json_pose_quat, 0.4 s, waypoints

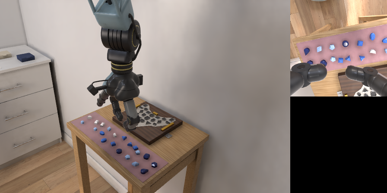R 605 15 1021, 0 0 -100, 39 92 0, 28, tips 0 -30 157, 30 125 157, 0 21 160, -30 125 157. Camera 155 -405 1449, 70 53 -48, 61 -79 3
{"arm": {"position": [0.605, 0.015, 1.021], "rotation": [0.001, 0.196, 0.981, 0.000], "gripper": 0.028, "thumb": [0.000, -0.030, 0.157], "index": [0.030, 0.125, 0.157], "middle": [0.000, 0.021, 0.160], "ring": [-0.030, 0.125, 0.157]}}

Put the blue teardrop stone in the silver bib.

{"arm": {"position": [0.598, -0.026, 0.976], "rotation": [0.004, 0.245, 0.969, 0.000], "gripper": 0.020, "thumb": [0.000, -0.025, 0.158], "middle": [0.000, 0.020, 0.160]}}
